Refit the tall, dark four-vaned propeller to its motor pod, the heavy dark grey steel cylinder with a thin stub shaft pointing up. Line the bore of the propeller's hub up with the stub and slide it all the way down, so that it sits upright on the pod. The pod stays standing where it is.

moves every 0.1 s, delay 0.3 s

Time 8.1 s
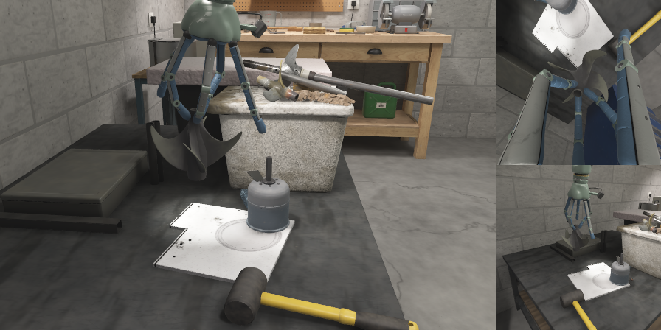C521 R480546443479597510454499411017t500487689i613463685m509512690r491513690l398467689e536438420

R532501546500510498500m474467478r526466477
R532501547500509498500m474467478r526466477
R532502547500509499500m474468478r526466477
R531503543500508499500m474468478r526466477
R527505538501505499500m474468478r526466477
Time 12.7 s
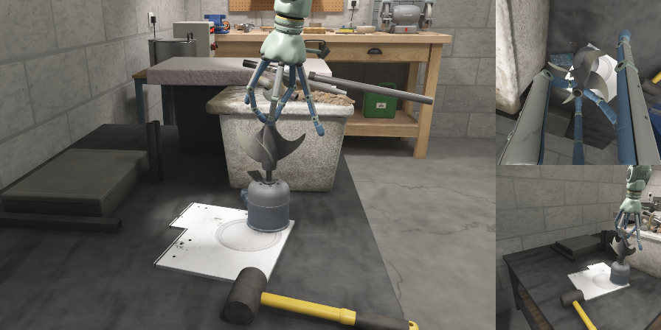C521 R513561488485598513433500426017t500487689i613463686m509512689r491513690l398467689e553447453

R501517499m472469478r527465476
R502516499m472469478r527465476
R502514499m472469477r527465475
R501513499m472469477r527465475
R501512499m472469478r526465476
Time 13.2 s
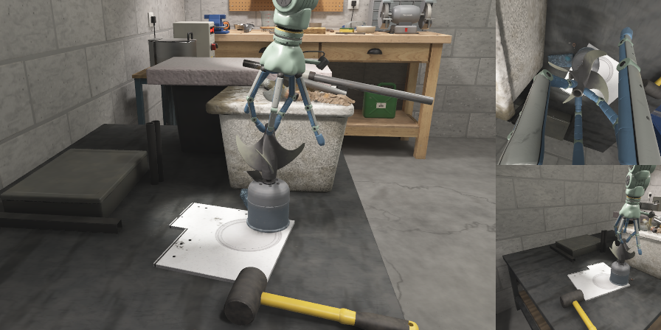C521 R513567488485598513433500426017t500487689i616462684m509512689r491513690l398467689e551451454

R501512499t500544473m476467479r524467479
hold
R501512499
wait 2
R501507499t500530485i502499499m484478488r516477488
R501503499t500507497i501500500m496494498r504494498
R501502499t500499500m500501500r500501500
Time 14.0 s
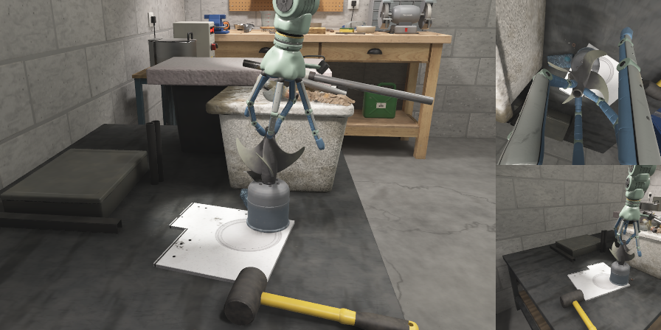C521 R513569488485598514433500426017t500486689i616462684m509512689r491512689l398467689e551453455

R501501499t500499500i499500501m501501500
R501500500t500499500m501501500r499501500
R501498500t500498500m501502500r499501500
R501495500t500492500i508497495m505507500r495506500l488496494
R500491500t500484501i514496490m509512501r490513500l476492487
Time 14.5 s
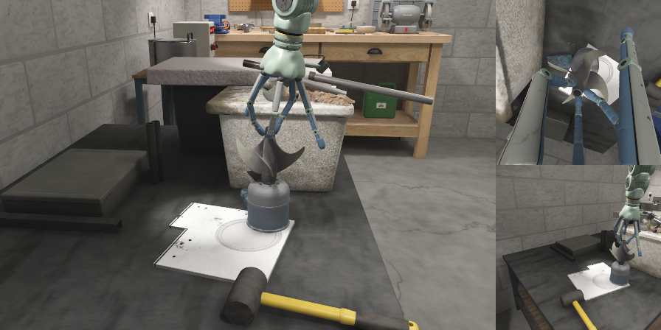C521 R513569488485598513433500426022t500484689i616462684m510514690r490514690l398467689e551453454

R500484500t500480502i516495487m511515502r489516501l479493488
R501476499t500484502i511496491m509513501r491513501l482494488
R502468499i510497491m506508501l486496489
R502464498i510497491l489496491
R501463499t500499500i505498495l493498494
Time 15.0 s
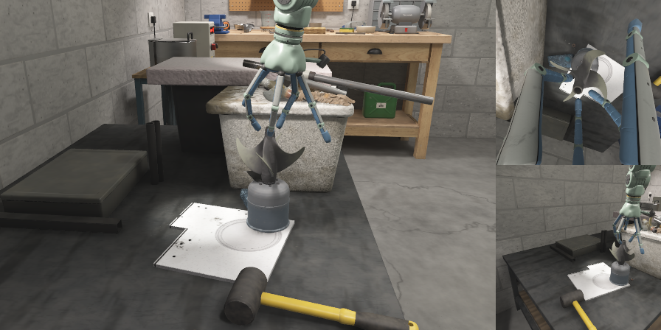C521 R513565488485598513433500426052t500468690i627459676m518525691r481527690l377460678e552449454

R502467498t500499500i505498495
R502475498i505498495
R501481499i505498495
R500490500i505498495
hold
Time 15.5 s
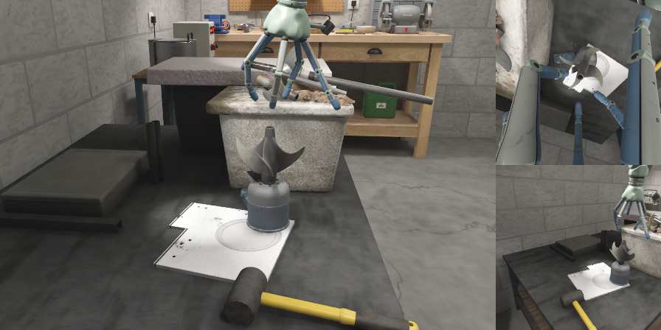C521 R515547487485598513433500426070t500459691i633457670m524533692r476533691l362455666e556436450

hold
hold
hold
hold
hold
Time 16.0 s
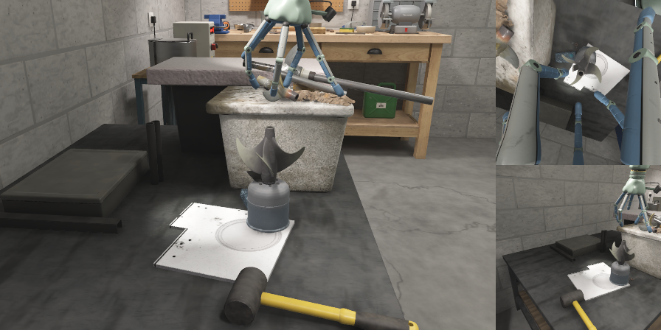C521 R515542487485598513433500426070t500459691i636456668m524533692r476533691l362455666e557432449

hold
hold
hold
hold
hold
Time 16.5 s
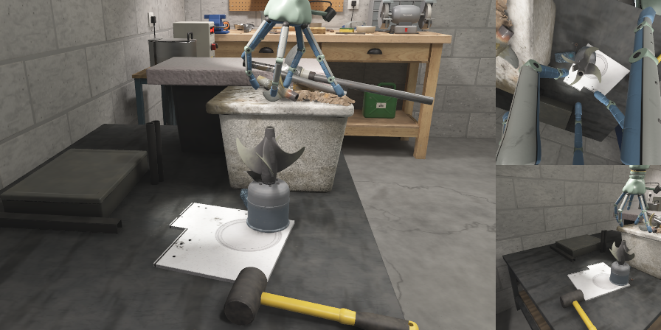C521 R515542487486598513433500426070t500459691i636456668m524533692r476533691l362455666e557432449

hold
hold
hold
hold
hold
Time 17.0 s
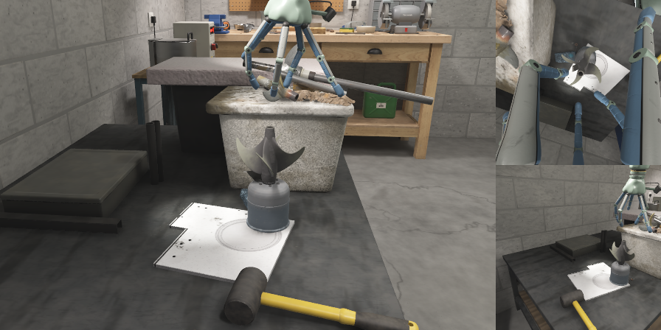C521 R515542487486598513433500426070t500459691i636456668m524533692r476533691l362455666e557432449

done
